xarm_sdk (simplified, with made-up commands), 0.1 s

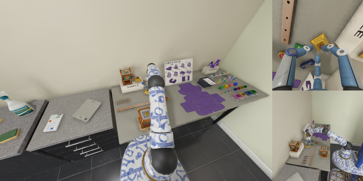R 668 -191 103, 6 -2 -100, 99 -10 6, 29, tips 0 -23 147, 19 11 146, -19 11 146. Base. Camera 19 129 760, 68 -19 -70, -27 -96 0
arm.set_servo_cartesian([667.7, -191.4, 102.8, 176.5, 0.6, 84.3])
arm.set_gripper_position(172)
arm.move_thumb(0.0, -22.5, 146.6)
arm.move_index(19.3, 10.9, 146.0)
arm.move_middle(-19.4, 11.1, 146.3)
base.move(0.0, 0.0, 0.0)

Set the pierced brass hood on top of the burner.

arm.set_servo_cartesian([688.8, -202.6, 84.5, 175.6, 0.8, 84.7])
arm.move_thumb(0.0, -22.0, 146.0)
arm.move_index(19.0, 11.0, 145.7)
arm.move_middle(-18.8, 10.9, 146.0)
